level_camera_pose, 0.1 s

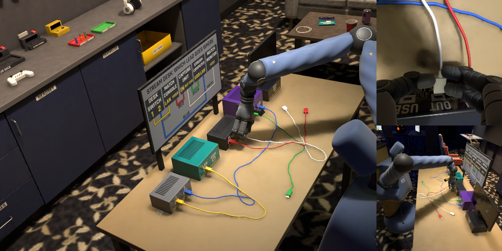R 101 1186 1577, -16 98 -11, -53 -18 -83, 10, tips 0 -17 159, 15 12 160, -15 19 160. Base. Camera 2022, -7 57 82, 99 13 0
R525796644484598489447482417010t500500500i500500500m500500500 B500500500

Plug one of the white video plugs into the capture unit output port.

R524797645484598489447482417000t500516490i500487492m500489496
